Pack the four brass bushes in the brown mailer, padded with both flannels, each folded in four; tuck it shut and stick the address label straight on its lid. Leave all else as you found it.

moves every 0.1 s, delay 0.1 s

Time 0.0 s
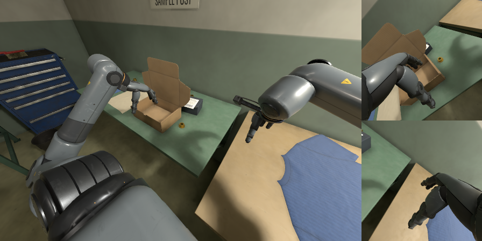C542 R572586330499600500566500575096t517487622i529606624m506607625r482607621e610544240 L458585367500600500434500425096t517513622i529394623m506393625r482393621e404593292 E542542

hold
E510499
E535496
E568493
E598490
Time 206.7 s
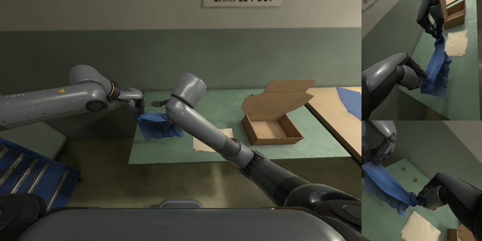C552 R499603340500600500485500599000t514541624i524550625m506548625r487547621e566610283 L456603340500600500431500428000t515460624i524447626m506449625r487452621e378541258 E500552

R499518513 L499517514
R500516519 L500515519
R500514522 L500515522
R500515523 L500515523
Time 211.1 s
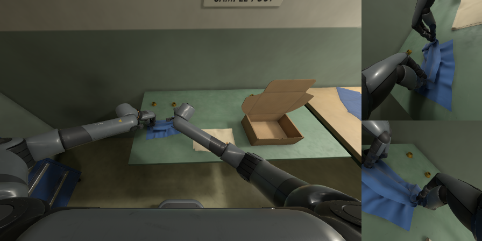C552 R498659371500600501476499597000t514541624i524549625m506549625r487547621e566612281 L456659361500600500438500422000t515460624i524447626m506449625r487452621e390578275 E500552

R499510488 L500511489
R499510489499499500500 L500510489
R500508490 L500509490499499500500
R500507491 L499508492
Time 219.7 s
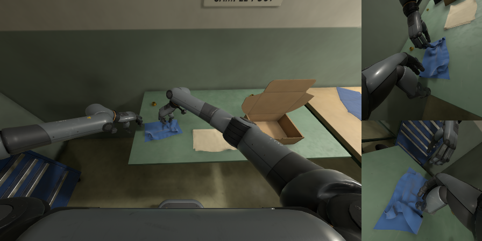C552 R480657367504600500401504486014t517532623i525562624m506562625r486563621e551588303 L435648349500600500432500427050t517487624i527420625m506420625r484420621e379557263 E500552

R492509495
R494511496501500500500
R496513497
R498513499
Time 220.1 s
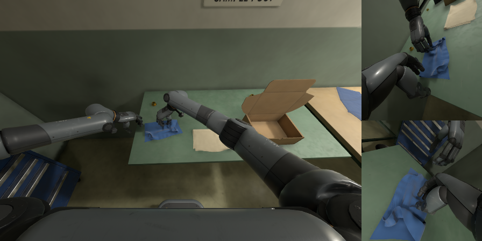C552 R477661365504600501401504485014t517532623i525562624m506562625r486563621e548589302 L435648349500600500432500427050t517487624i527420625m506420625r484420621e379557263 E500552

R499510500
R500505500
hold
hold
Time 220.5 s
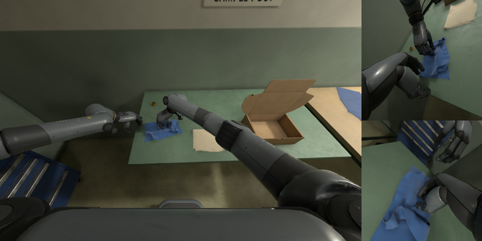C552 R476665364504600501401504485014t517532623i525562624m506562625r486563621e545589301 L435648349500600500432500427050t517487624i527420625m506420625r484420621e379557263 E500552

hold
R500502500
R500504500
R500505500
R500505500
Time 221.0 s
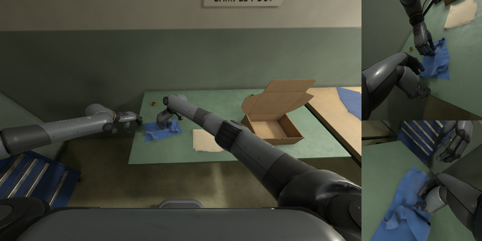C552 R476666364504600501401504485014t517532623i525562624m506562625r486563621e544589301 L435648349500600500432500427050t517487624i527420625m506420625r484420621e379557263 E500552

R500504500
R500504500
R500505500
R500505500
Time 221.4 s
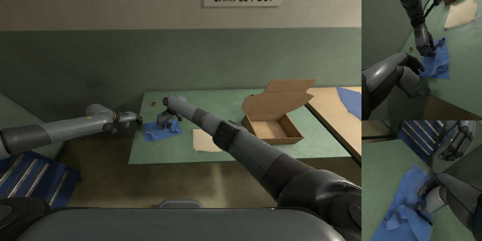C552 R476668364504600501401504485014t517532623i525562624m506562625r486563621e542589301 L435648349500600500432500427050t517487624i527420625m506420625r484420621e379557263 E500552

R500505500
R500505500
R501500500
R501499500i500501501
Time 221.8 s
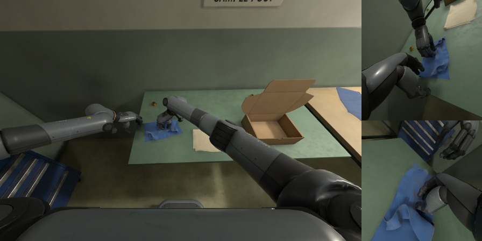C552 R476670365503600501401503485013t517532623i525561624m506561624r486563621e539588301 L435648349500600500432501427050t517487624i527420625m506420625r484420621e379557263 E500552

hold
hold
hold
hold
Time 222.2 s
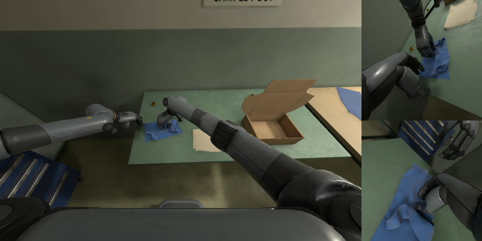C552 R476669364503600501401504485014t517532623i525562625m506562625r486563621e541588300 L435648349500600500432500427050t517487624i527420625m506420625r484420621e379557263 E500552

hold
R501501500t500496500i500505500m500504500r500503500
R503501500i501506500m500505500r500504500
R505501500499500500500m500503500r500503500
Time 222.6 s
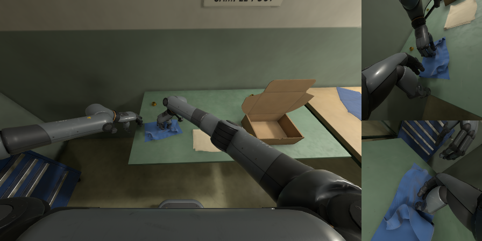C552 R476669364503600501401504485015t517531623i525562625m506563625r486563621e541589300 L435648349500600500432500427050t517487624i527420625m506420625r484420621e379557263 E500552

R505500501t500493500i501510500m500506500r499506500
R505500501t500496500i501507500m500503500r500503500
R506501501t500490500i501512499m500508500r499508500
R506500500t500497500i501506499m500503500r500503500
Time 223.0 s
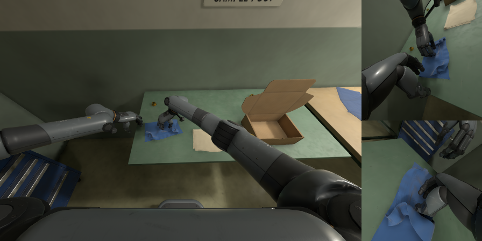C552 R478669365503600500401503485029t517525623i526571624m506569625r485569621e542589301 L435648349500600500432501427050t517487624i527420625m506420625r484420621e379557263 E500552

R506500500t500493500i501510499m500508500r499507500
R505501501t500496500i500503500r500504500
R505500501t500491500i500504501m500512500r499508500
R505500501t500496500i500499501m500508500r500504500
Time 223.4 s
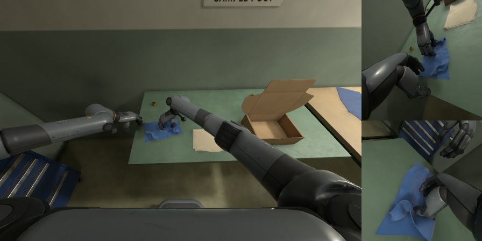C552 R481670365503600500401503485043t517519623i527581623m506576624r485576621e544590301 L435648349500600500432500427050t517487624i527420625m506420625r484420621e379557263 E500552

R505501501t500492501i500504501m500512500r499508500
R505501500t500495500i500501500m500507499r500503500
R506501500t500490500i501507500m500511499r499508500
R506501501t500496500i500504500m500505500r500503500
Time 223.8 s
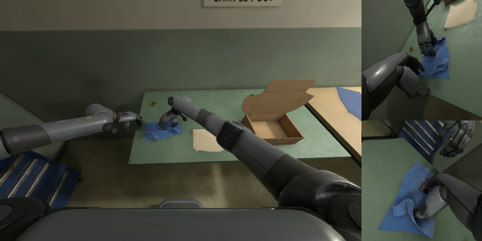C552 R483669365503600500401503485058t517511624i527583625m506587624r484583621e546590301 L435648349500600500432501427050t517487624i527420625m506420625r484420621e379557263 E500552

R506500501t500493500i501509500m500509500r499508500
R505500500t500497500i501505500m500504500r500504500
R505501501t500491500i501510500m500509500r499508500
R505501501t500495500i501506500m500505500r500504500
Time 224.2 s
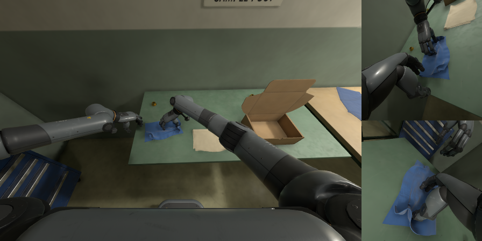C552 R485669366503600500401503485073t517504624i528592625m506596624r484590621e549591301 L435648349500600500432500427050t517487624i527420625m506420625r484420621e379557263 E500552

R505500501500500500500t500491500i501511499m500509500r499508500
R504500500t501489499i501513497m500513500r499511500
R503500500t501489498m500514499r499509500
Ri500502499m500511499r499507500
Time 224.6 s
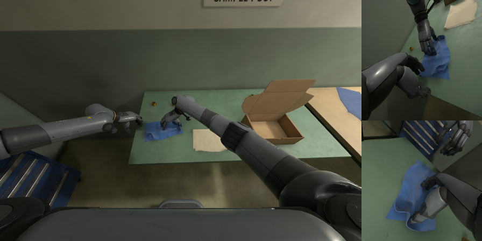C552 R487669366503600500401503485095t516494624i529605624m506606624r483599622e550591301 L435648349500600500432500427050t517487624i527420625m506420625r484420621e379557263 E500552

Ri500497501m500505499
Rm500496501
Rm500492502
R500500500
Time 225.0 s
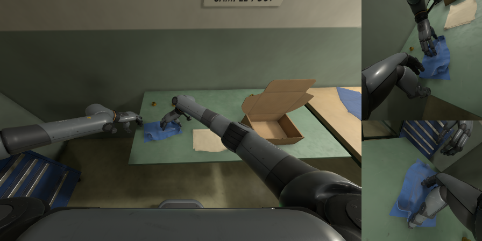C552 R488669366503600500401503485096t517487622i529607623m506615623r482606621e551591301 L435648349500600500432500427050t517487624i527420625m506420625r484420621e379557263 E500552

Rm500495501
Rm500496500
Rm500496500
hold
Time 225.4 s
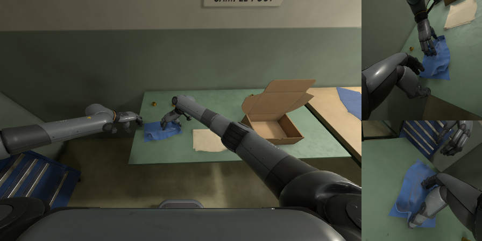C552 R488669366503600500401503485096t517487622i529606623m506608624r482606621e551591301 L435648349500600500432500427050t517487624i527420625m506420625r484420621e379557263 E500552

hold
hold
R503493499500501500500
R506485497500502501500
R509481496500502501500m500500501
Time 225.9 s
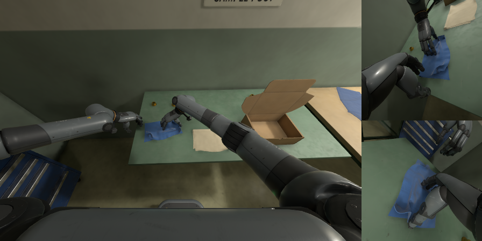C552 R488668366503600500401503485096t517487622i529606623m506606624r482606621e553592300 L435648349500600500432501427050t517487624i527420625m506420625r484420621e379557263 E500552

R510481496500503501500m500501500
R510485497500505501500
R510489497500508501500t500503501i499492502m500498500r500498500
R511491496500509501500t500508502i499487502m500492500r501492500
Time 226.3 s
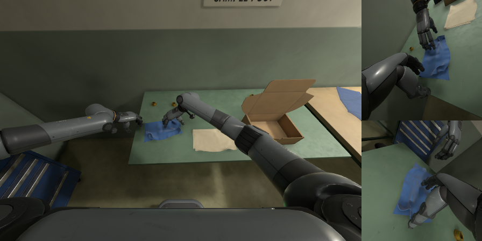C552 R492661365502600500400502491096t517487622i529606623m506606625r482606621e564594299 L435648349500600500432501427050t517487624i527420625m506420625r484420621e379557263 E500552

R513491496500510500500t500511502i499485501m500488500r501489499
R515491495500511500500t500511501i499489500m500488500r501490499
R517490495500512501500t499512500i499490500m500488500r501489500
R517490495500512501500t499510500i499490500m500488500r501488500
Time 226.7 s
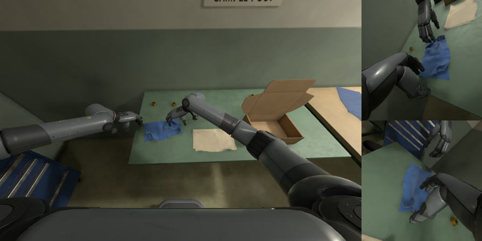C552 R498657363502600501400502506079t517498624i528590625m506595625r483595621e575597294 L435648349500600500432501427050t517487624i527420625m506420625r484420621e379557263 E500552

R518490495500512501500t500510500i500496500m500488500r501488500
R518490495499512501500t500509500i500496500m500495500r500495500e523500488
R518490494499512500500t500503500m500496500r500496500
R517491495500512500500t500502500
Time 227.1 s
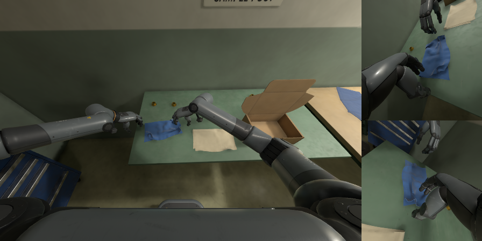C552 R506652361500600500403500525056t517510624i527582625m506582625r484583621e585598289 L435648349500600500432501427050t517487624i527420625m506420625r484420621e379557263 E500552

R516491495500512500500m500499500
R516491495500511500500t500508499i500495499m500497499
R515491496500510501500t500499500i500499500m500499500r500499500
R514492497500510501500t500506500i500496500m500498500
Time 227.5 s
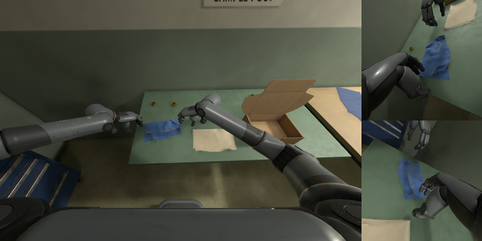C552 R513648359501600500409500542051t517513624i527580625m506580625r484581621e593599283 L435648349500600500432500427050t517487624i527420625m506420625r484420621e379557263 E500552

R513493497500509500500t500498500i500502500m500501500
R512494496500508500500m500501500
R511493497500508500500t500498500
R511494497500508500500
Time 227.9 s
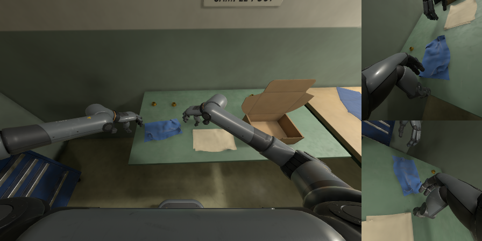C552 R519645357500600501416500554049t517514624i526579625m506580624r484580621e598600278 L435648349500600500432500427050t517487624i527420625m506420625r484420621e379557263 E500552

R509495497500506500500
R506497498499504500500
hold
R500500500500500500500
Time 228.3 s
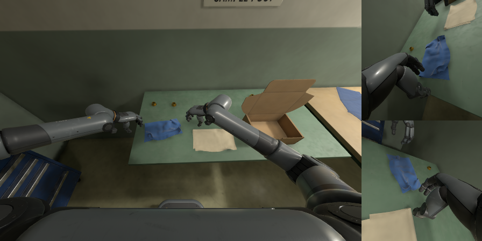C552 R523643356500600500422500562050t517513624i527580625m506580624r484580621e600600275 L435648349500600500432500427050t517487624i527420625m506420625r484420621e379557263 E500552

hold
R501500499500500500500 L501500500t500501500i500499500m500499500r500499500
R506498498500504500500 L505501502500503500500
R511495497500508500500 L510501504500506500500
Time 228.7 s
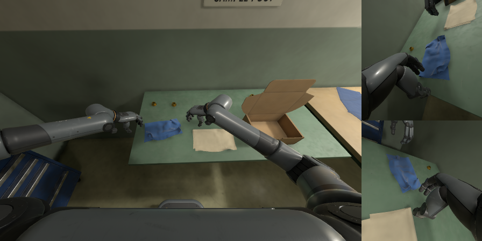C552 R523643356500600500422500563050t517513624i527580625m506580624r484580621e601600274 L435648349500600500431500427051t517487624i527420625m506420625r484419621e379558263 E500552

R514494497500510500500 L514501504500507500500
R516493497500510500500 L515502505500508500500
R518493496500511500500 L515502505500508500500
R518492495500512500500 L516502506500509500500
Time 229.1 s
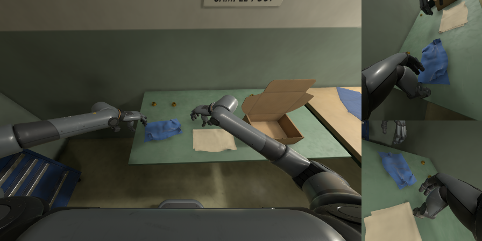C552 R530640355500600501433500574050t517513624i527580625m506580624r484580621e603600270 L441649351500600500423500436052t517487624i527420625m506419625r484419621e381560267 E500552

R519491495500513500500 L517502506500509500500
R521491495500514500500 L519503506500510500500
R523491495499515500500 L520503507500511500500
R523491495499516500500 L521503508500511500500
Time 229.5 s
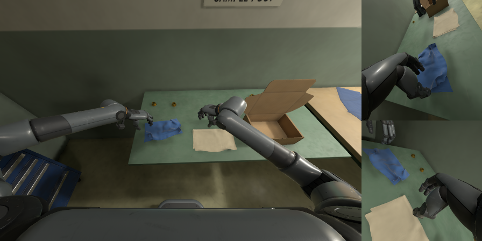C552 R538636353500600501449499586050t517513624i527580625m506580624r484580621e607601263 L449650354500600500415500448052t517488624i527419625m506419625r484419621e384564273 E500552

R524490495500516500500 L521504508500512500500
R525489494500516500500 L522504507500512500500
R526488492500516500500 L523505506500512500500
R526487490500515500500 L522507505500512501500
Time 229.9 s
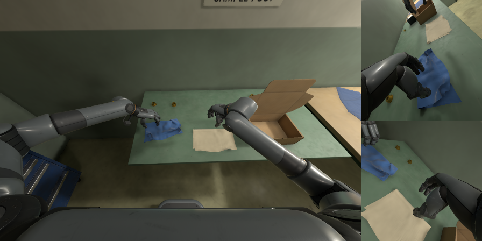C552 R549631350500600500472500596050t517513624i527580625m506580624r484580621e610601257 L458652357501600500407500464052t517488624i527419625m506419625r484419621e390569281 E500552

R526486489499513500500e510493485 L521507505501512500500e517508518
R526486488499511499500 L521507505501512500500
R524486487500510499500 L519507504500511500500
R523486487500510500500 L517508503500510500500
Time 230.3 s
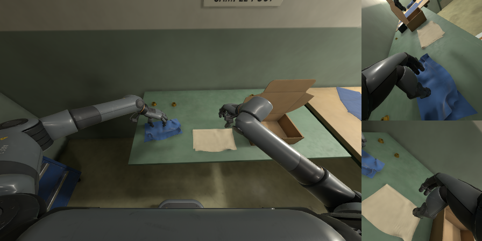C552 R561625345500600500491500600050t517513624i527580625m506580624r484580621e614599250 L468655360500600500402500482052t517488624i527419625m506419625r484419621e398573288 E500552

R521487488500509500500 L513508503500508500500
R519488489500508500500 L511509502500506500500
R518488490499507500500 L507511501500504500500
R517489491499507500500 L504513501
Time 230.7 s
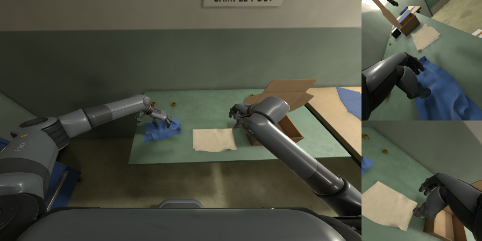C552 R570620340500600501505499600050t517513624i527580625m506580624r484580621e617597243 L473659361500600500400500493052t517488624i527419625m506419625r484419621e405577293 E500552

R516490491500507499500 L502514501
R514492492500506499500 L500514500
R508495495 L500508499
hold
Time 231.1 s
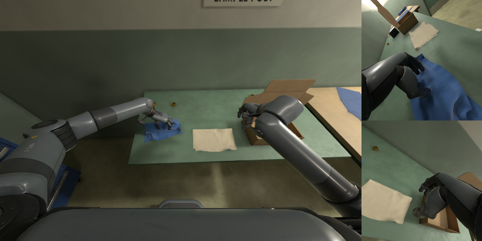C552 R576615336500600500514500599050t517513624i527580625m506580624r484580621e618595238 L474665361500600500400500494052t517488624i527419625m506419625r484419621e408580293 E500552

L500500500
hold
hold
L500502500
